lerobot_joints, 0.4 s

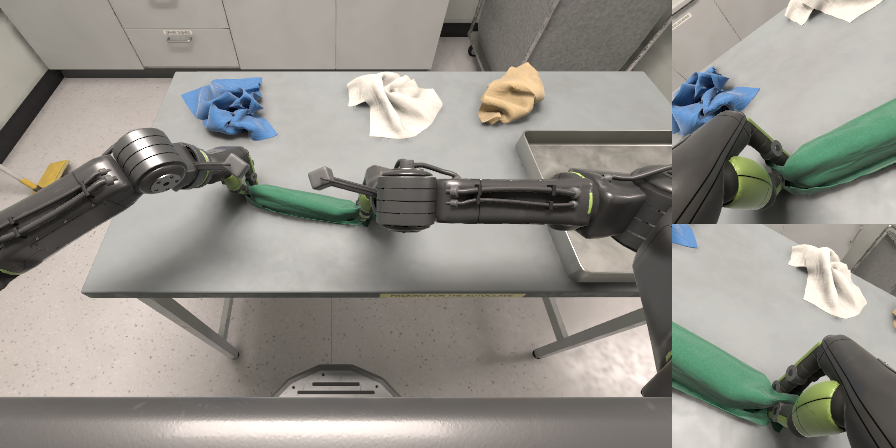R joints 67 33 -88 124 29 -91 104, 424 -51 836, 4 17 -98, 98 -19 1, 0, tips 15 37 125, 25 49 125, 6 50 125, -10 41 57, -21 41 52. L joints 42 52 -53 118 44 -66 50, 466 163 834, -3 -18 -98, -98 19 0, 0, tips 8 -54 119, 25 -49 125, 6 -67 123, -10 -42 57, -22 -42 51. Torso joints 373. Base. Head 0 58. Camera 90 1 1328, 53 0 -85, 0 -100 0
{"right_j1.pos": 66.9, "right_j2.pos": 32.6, "right_j3.pos": -88.2, "right_j4.pos": 124.1, "right_j5.pos": 29.3, "right_j6.pos": -90.6, "right_j7.pos": 104.4, "right_grip.pos": 0, "right_thumb_x.pos": 14.8, "right_thumb_y.pos": 37.0, "right_thumb_z.pos": 125.5, "right_index_x.pos": 25.1, "right_index_y.pos": 48.6, "right_index_z.pos": 125.2, "right_middle_x.pos": 5.8, "right_middle_y.pos": 49.8, "right_middle_z.pos": 125.0, "right_ring_x.pos": -9.7, "right_ring_y.pos": 41.4, "right_ring_z.pos": 57.1, "right_little_x.pos": -21.4, "right_little_y.pos": 40.9, "right_little_z.pos": 51.6, "left_j1.pos": 42.5, "left_j2.pos": 51.9, "left_j3.pos": -53.4, "left_j4.pos": 118.1, "left_j5.pos": 43.9, "left_j6.pos": -66.0, "left_j7.pos": 50.3, "left_grip.pos": 0, "left_thumb_x.pos": 7.8, "left_thumb_y.pos": -53.9, "left_thumb_z.pos": 118.5, "left_index_x.pos": 24.9, "left_index_y.pos": -48.6, "left_index_z.pos": 125.2, "left_middle_x.pos": 5.8, "left_middle_y.pos": -66.6, "left_middle_z.pos": 122.7, "left_ring_x.pos": -10.2, "left_ring_y.pos": -41.8, "left_ring_z.pos": 56.6, "left_little_x.pos": -21.9, "left_little_y.pos": -42.1, "left_little_z.pos": 51.2, "t1.pos": 373.4, "forward.pos": 0.0, "left.pos": 0.0, "turn_left.pos": 0.0, "pan.pos": 0.0, "tilt.pos": 58.0}

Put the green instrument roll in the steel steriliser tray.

{"right_j1.pos": 66.9, "right_j2.pos": 32.7, "right_j3.pos": -88.1, "right_j4.pos": 123.7, "right_j5.pos": 29.5, "right_j6.pos": -90.4, "right_j7.pos": 103.9, "right_grip.pos": 0, "right_thumb_x.pos": 19.7, "right_thumb_y.pos": 76.4, "right_thumb_z.pos": 105.7, "right_index_x.pos": 17.3, "right_index_y.pos": 30.6, "right_index_z.pos": 116.8, "right_middle_x.pos": 4.6, "right_middle_y.pos": 34.6, "right_middle_z.pos": 115.5, "right_ring_x.pos": -10.1, "right_ring_y.pos": 43.7, "right_ring_z.pos": 55.4, "right_little_x.pos": -21.1, "right_little_y.pos": 41.0, "right_little_z.pos": 51.3, "left_j1.pos": 42.6, "left_j2.pos": 51.9, "left_j3.pos": -53.4, "left_j4.pos": 117.8, "left_j5.pos": 44.0, "left_j6.pos": -66.0, "left_j7.pos": 50.0, "left_grip.pos": 0, "left_thumb_x.pos": 18.4, "left_thumb_y.pos": -72.8, "left_thumb_z.pos": 108.1, "left_index_x.pos": 17.4, "left_index_y.pos": -30.5, "left_index_z.pos": 116.0, "left_middle_x.pos": 5.9, "left_middle_y.pos": -61.0, "left_middle_z.pos": 120.8, "left_ring_x.pos": -10.3, "left_ring_y.pos": -42.6, "left_ring_z.pos": 55.8, "left_little_x.pos": -21.2, "left_little_y.pos": -41.3, "left_little_z.pos": 51.6, "t1.pos": 373.3, "forward.pos": 0.1, "left.pos": 0.0, "turn_left.pos": 0.0, "pan.pos": 0.0, "tilt.pos": 58.0}
